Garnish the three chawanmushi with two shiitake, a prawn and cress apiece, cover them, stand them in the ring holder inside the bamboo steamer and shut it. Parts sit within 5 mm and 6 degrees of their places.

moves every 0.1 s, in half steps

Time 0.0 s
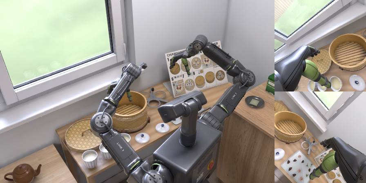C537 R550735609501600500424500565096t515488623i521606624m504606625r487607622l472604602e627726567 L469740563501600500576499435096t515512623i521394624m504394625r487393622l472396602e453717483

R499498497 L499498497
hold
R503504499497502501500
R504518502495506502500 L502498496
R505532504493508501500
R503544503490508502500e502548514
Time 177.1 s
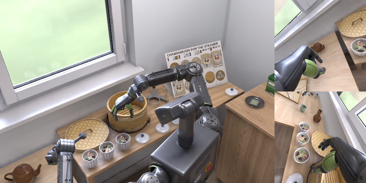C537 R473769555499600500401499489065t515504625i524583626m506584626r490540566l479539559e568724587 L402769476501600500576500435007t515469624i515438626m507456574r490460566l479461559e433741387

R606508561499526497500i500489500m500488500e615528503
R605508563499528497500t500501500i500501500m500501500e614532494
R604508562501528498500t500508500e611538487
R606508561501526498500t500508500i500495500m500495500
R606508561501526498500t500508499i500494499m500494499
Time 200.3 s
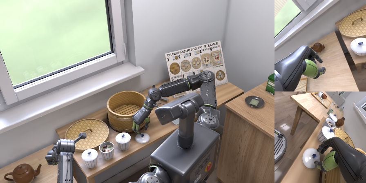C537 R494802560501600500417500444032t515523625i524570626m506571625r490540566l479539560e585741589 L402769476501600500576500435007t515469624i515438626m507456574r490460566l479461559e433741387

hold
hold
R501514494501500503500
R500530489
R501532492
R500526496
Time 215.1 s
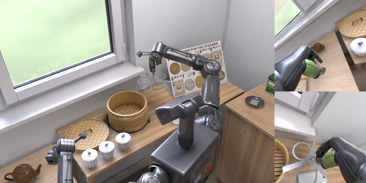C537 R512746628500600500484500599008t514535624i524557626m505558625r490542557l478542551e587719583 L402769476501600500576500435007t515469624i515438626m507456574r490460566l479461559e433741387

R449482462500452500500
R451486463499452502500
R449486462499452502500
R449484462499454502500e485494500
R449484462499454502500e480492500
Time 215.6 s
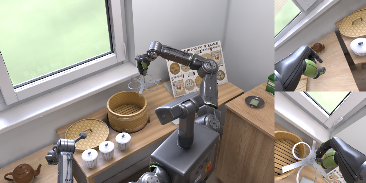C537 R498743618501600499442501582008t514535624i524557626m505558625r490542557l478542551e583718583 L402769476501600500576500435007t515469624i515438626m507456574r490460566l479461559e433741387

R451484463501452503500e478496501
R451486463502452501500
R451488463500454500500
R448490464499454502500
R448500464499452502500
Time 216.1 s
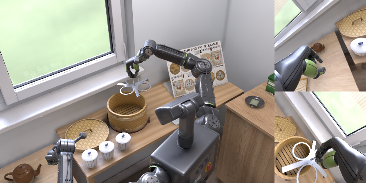C537 R483741608501600500412501548008t514535624i524557626m505558625r490542557l478542551e574718584 L402769476501600500576500435007t515469624i515438626m507456574r490460566l479461559e433741387

R453514463500454500500
R458538468502460501500i497486494m501489494r500501499
R467556476501468503500e484524510
R482558485499480502500e496522509
R496544494499492502500
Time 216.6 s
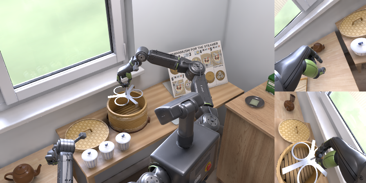C537 R472752601501600500401501516008t514535624i524557625m507559625r490543556l478542551e568723586 L402769476501600500576500435007t515469624i515438626m507456574r490460566l479461559e433741387

R501522498
hold
hold
R505504498500506500500
R507518499500512500500
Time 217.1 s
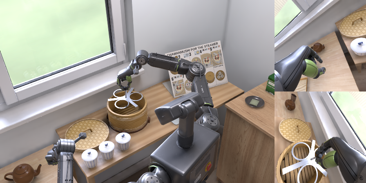C537 R472756601500600500401500517008t514534624i524557625m507559625r490543556l478542551e569725587 L402769476501600500576500435007t515469624i515438626m507456574r490460566l479461559e433741387

R507534499500510500500
R504546500
R502558501
R500562500e506520505
R503562499e502518505
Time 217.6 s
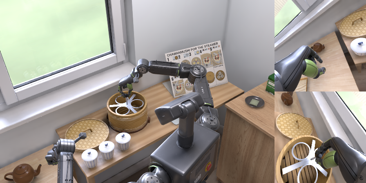C537 R473771601500600500402500521008t514534624i524557625m507559625r490543556l478542551e571730588 L402769476501600500576500435007t515469624i515438626m507456574r490460566l479461559e433741387

R503558499e506520505
R503550499
R503536499500502500500
R501516498
hold
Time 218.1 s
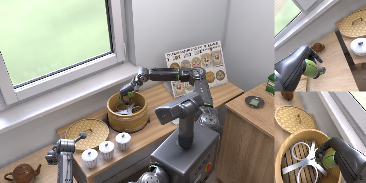C537 R473783601500600500402500521008t514534624i524557625m507559625r490543556l478542551e572734589 L402769476501600500576500435007t515469624i515438626m507456574r490460566l479461559e433741387

hold
R503496499
hold
R503502499
R505506498
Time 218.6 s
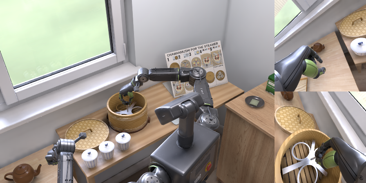C537 R473783601500600500402500521008t514534624i524557625m507559625r490543556l478542551e572734589 L402769476501600500576500435007t515469624i515438626m507456574r490460566l479461559e433741387

R505508498
R503506499
hold
hold
R501494498t505523491i497487495
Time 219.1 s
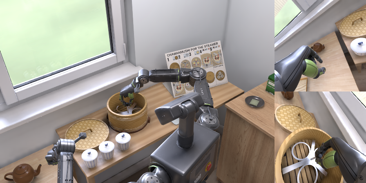C537 R473785601500600500402500521008t514534625i524557625m507558625r490543556l478542551e572735590 L402769476501600500576500435007t515469624i515438626m507456574r490460566l479461559e433741387

R501490498
R501494498
R499500497
R499502497
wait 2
R503494499
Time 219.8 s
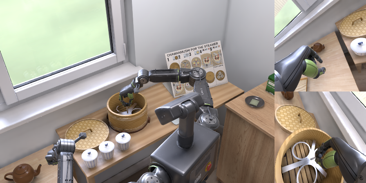C537 R473785600500600500402500521008t515534625i524557626m507558625r490543556l478542551e572735590 L402769476501600500576500435007t515469624i515438626m507456574r490460566l479461559e433741387

R503490499
R502490501500496500500
R502496501500494500500
R503502499
R503502499502496501500
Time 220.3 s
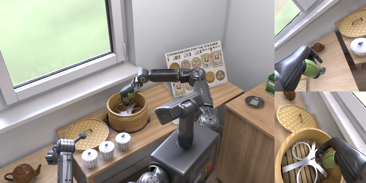C537 R473785601501600500402501519008t516534625i524557626m507558625r490543556l478542551e572736590 L402769476501600500576500435007t515469624i515438626m507456574r490460566l479461559e433741387

R503500499
R503500499500500500500
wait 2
Rt501512497i498493498m499494498
Rt500499500i500499500m500499500
Rt500498500i500502500m500502500
R503502499t500496500i500504500m501504500
Rt500491500i501512500m500511500r500499502l500499501
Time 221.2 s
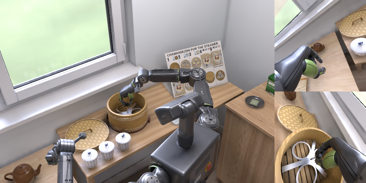C537 R473786601501600500402501518014t515532625i525560626m507561625r490543556l478542551e572736590 L402769476501600500576500435007t515469624i515438626m507456574r490460566l479461559e433741387

Rt500488500i501515499m500514500r500497503l500500503
Rt500492499i499510499m499509500r500498506l500499503
Ri498503500m499503500r500499504l501498506
Rt500500499r500500503
Rt500501500m500499500r500500502l500500503
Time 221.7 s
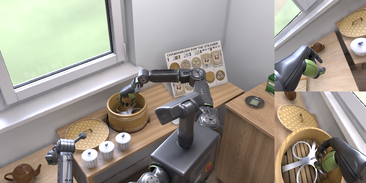C537 R473786601501600500402501518035t515522624i524572626m506572625r490540562l479539557e572736590 L402769476501600500576500435007t515469624i515438626m507456574r490460566l479461559e433741387

R501486498r500500502l500500502
R501466498r500500502
R501440492r500500502
R500418480501498498500r500500502e493462490
R497426453501494494500t500488500i500512499m500512500e485458489
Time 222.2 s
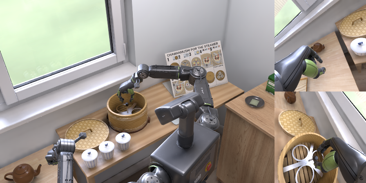C537 R473774599501600501401501517034t515523624i523572626m506572625r490540565l478539559e571731589 L402769476501600500576500435007t515469624i515438626m507456574r490460566l479461559e433741387

R493460418502492490500t500476500i500524499m500524500e481464489
R490490395505492489500t500468499i500532498m500532500e472470489
R490504390506490487500i500523499e466472489
R490508390503490488500t500487498e458470486
R490510390505490489500
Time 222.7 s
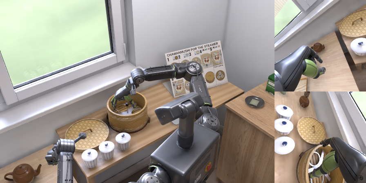C537 R470770572511599505401510509096t515489623i524606624m507605625r490540566l478539559e563722585 L402769476501600500576500435007t515469624i515438626m507456574r490460566l479461559e433741387

R492516391506490487500
R493524394505490489500
R493544409504492491500
R494568431503494493500e446502484
R497574457e458514492
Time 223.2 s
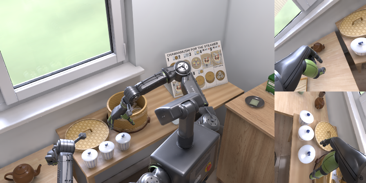C537 R468781546520597511402520502096t515488623i524606624m507606625r490540566l478539559e547718580 L402769476501600500576500435007t515469624i515438626m507456574r490460566l479461559e433741387

R503562479499498497500e474520499
R503538493
R503516499
hold
hold
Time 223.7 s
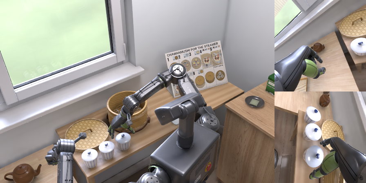C537 R468791543521597511402521501096t515488623i524606624m507606625r490540566l478539559e544721580 L402769476501600500576500435007t515469624i515438626m507456574r490460566l479461559e433741387

hold
hold
hold
R503498503
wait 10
R503512499502500501500
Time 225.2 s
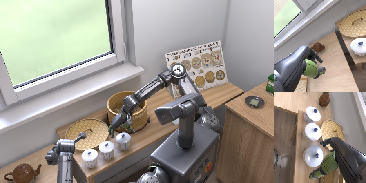C537 R468791544521597511402521501096t515488623i524606624m507606625r490540566l478539559e544722580 L402769476501600500576500435007t515469624i515438626m507456574r490460566l479461559e433741387

R503526499
R503536499502502501500
R502538501
R502536501
R502530501t500510502i500492501m500495500
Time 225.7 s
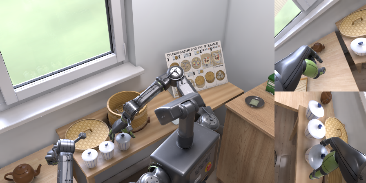C537 R467800544521597512402521502096t515488623i524606624m507606625r490540566l478539559e541726581 L402769476501600500576500435007t515469624i515438626m507456574r490460566l479461559e433741387

R504518502
Rt500509501i500493501m500495500
Rt500505500i500495500m500495500
Rt500504500i500495500m500495500
Rt500505500i500496500m500495500
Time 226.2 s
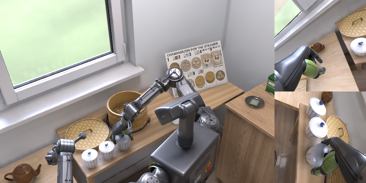C537 R468803544521597512402521502081t515499624i523594626m506598625r490540566l478539559e541727581 L402769476501600500576500435007t515469624i515438626m507456574r490460566l479461559e433741387

Rt500501500i500496500m500495500
Ri500495500m500495500
Rm500495500
Ri500501500m500495500
Rm500495500
Rm500495500
Rt500514501i500493501m500494500r500500499
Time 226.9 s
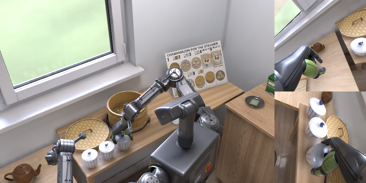C537 R468803544521597512402521502076t516500624i524592625m506590625r490540566l478539559e541727581 L402769476501600500576500435007t515469624i515438626m507456574r490460566l479461559e433741387

Rt501529499i499485500m500488498r500500497l501500498
Rt502540496i499480499m500482497
R503498499t502537496r500500497l501501497
R503494499t502536495i499479499m500480496r500500497
R503476499l501500498e503486497
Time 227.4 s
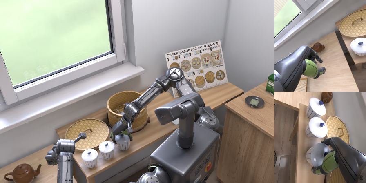C537 R468802544521597512402521502069t516506624i524590625m506589625r490540562l479540556e541727581 L402769476501600500576500435007t515469624i515438626m507456574r490460566l479461559e433741387

R503450499r500500497l500500498e511470494
R502416501e519458491
R502390501m499479496r500501497l500500498e521452488
R503376503e525452487
R503378512500504500500r500501498l500501498e525456487
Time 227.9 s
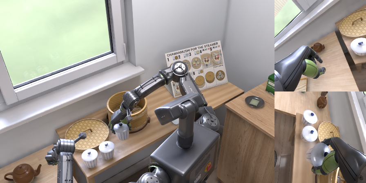C537 R468780544521597512402520502069t516506624i524590626m506589625r490541558l479540553e546716579 L402769476501600500576500435007t515469624i515438626m507456574r490460566l479461559e433741387

R502388538500512500500e526466490
R499400565500518500500e525476494
R499430594498526499500i498479499r500501499l500501499e522488501
R500458612500532500500e517498506
R499484620500536500500e512508508
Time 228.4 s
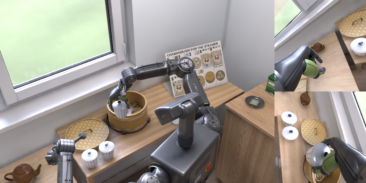C537 R467758564523597507405521522069t516506624i524590625m506589625r490542556l478542551e553711578 L402769476501600500576500435007t515469624i515438626m507456574r490460566l479461559e433740387

R499508618500536500500r499501499e504518511
R499540598502530501500e501526513
R500566572502522501500e499532517
R502568538502512501500e498528514
R502552514e500522511
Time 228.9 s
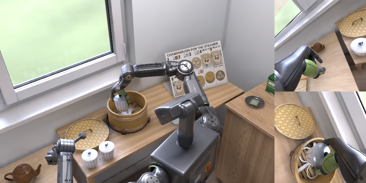C537 R467770588524597502413521544069t516506624i524590625m506589625r489543556l478542551e553718582 L402769476501600500576500435007t515469624i515438626m507456574r490460566l479461559e433741387

R502526501e496512505
Re496502500
hold
R503496499
hold
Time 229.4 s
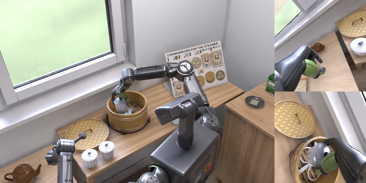C537 R467774588524597502413520544069t516506624i524590625m506589625r489543556l478542551e553720582 L402769476501600500576500435007t515469624i515438626m507456574r490460566l479461559e433741387

R502500501500502500500
R502512501500506500500
R504530500500508500500
R504550500
R504560502
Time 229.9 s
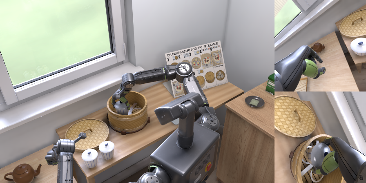C537 R467783588524597501415521548069t516506624i524590625m506589625r489543556l478542551e553722583 L402769476501600500576500435007t515469624i515438626m507456574r490460566l479461559e433741387

R502554501e496516505
R503542499
R503534499
R503528499
R502514501
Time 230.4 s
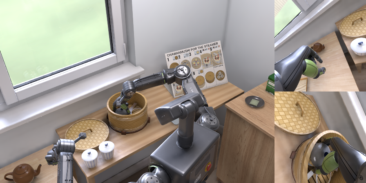C537 R467794588524597501415521548069t516506624i524590625m506589625r489543556l478542551e551727585 L402769476501600500576500435007t515469624i515438626m507456574r490460566l479461559e433741387

hold
R503496499
hold
hold
hold
R502500501499502502500
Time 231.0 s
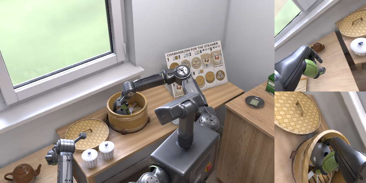C537 R467794588524597501415520548069t516506624i524590625m506589625r489543556l478542551e551727585 L402769476501600500576500435007t515469624i515438626m507456574r490460566l479461559e433741387

R503504499
R503504499
R502496501
hold
hold
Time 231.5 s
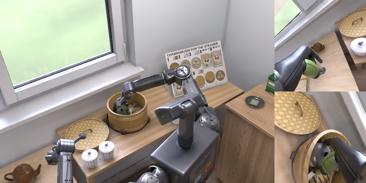C537 R467795588523597501415520548069t516506624i524590625m506589625r489543556l478542551e552728585 L402769476501600500576500435007t515469624i515438626m507456574r490460566l479461559e433741387

R503496499
Rt500534495m501480496
hold
R503498499t500521499i498487500m500488498
Rt501504500i499498500m499498500
Rt501498500i500502500m499502500
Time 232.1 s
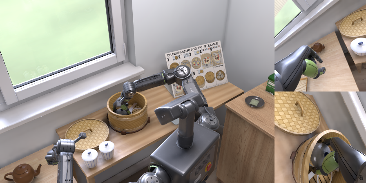C537 R467795588523597501415520549070t515505624i524591625m506590625r489543556l478542551e552728585 L402769476501600500576500435007t515469624i515438626m507456574r490460566l479461559e433741387

Rt501497500i500504500m500504500
Rt500492500i500508500m500507500r500499501l500499501
Rt500487500i500513499m500514500r501497503l500500503
Rt500487499i500508500m500510500r500498506l500499504
Rt500494499l501498506
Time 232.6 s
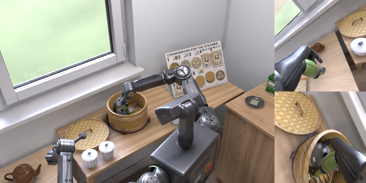C537 R467795588523597501415520549096t515490624i524605625m506603626r490540559l478541554e552728585 L402769476501600500576500435007t515469624i515438626m507456574r490460566l479461559e433741387

Rr500500503
Rt500502501r500500502l501500502
R503490499r500500502l500500502
R503470499r500500502
R502444501r500500502
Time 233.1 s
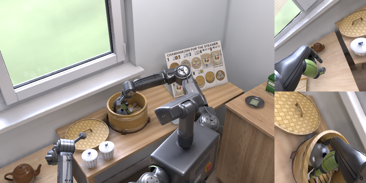C537 R467792588523597501415520549096t515490624i524604625m506603625r490540564l478540559e552727585 L402769476501600500576500435007t515469624i515438626m507456574r490460566l479461559e433741387

R503416499r500500502l501499501
R501400492e501456483
R493400473500504500500
R484418449501512498500t500497499i500502499m500503500
R474460420501518498500
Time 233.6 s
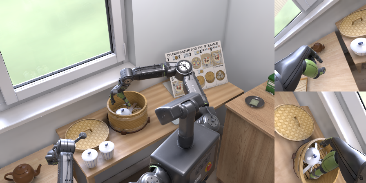C537 R465768582524597500417520552096t515490624i524604625m506604625r490540566l479539560e550716580 L402769476501600500576500435007t515469624i515438626m507456574r490460566l479461559e433741387

R469496403500522500500
R467516397498522499500e437478459
R469524398498522499500e433480454
R469526398500522500500e430488451
R468526400500522500500e428494446
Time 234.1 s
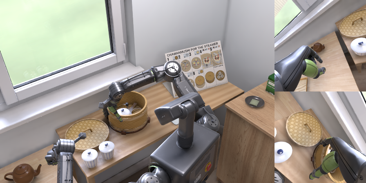C537 R455772554523597495430520568096t516488623i524605624m506606626r490540566l479539560e533710568 L402769476501600500576500435007t515469624i515438626m507456574r490460566l479461559e433741387

R468528400498522499500e427498439
R471534404498522499500
R476550417500520500500
R481560439500514500500
R491558467
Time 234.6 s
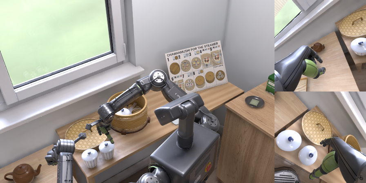C537 R447784530523597491444521580096t516488623i524605624m506606626r490540566l479539560e515713553 L402769476501600500576500435007t515469624i515438626m507456574r490460566l479461559e433741387

R499542488499502502500
R503520497e491518505
hold
hold
hold
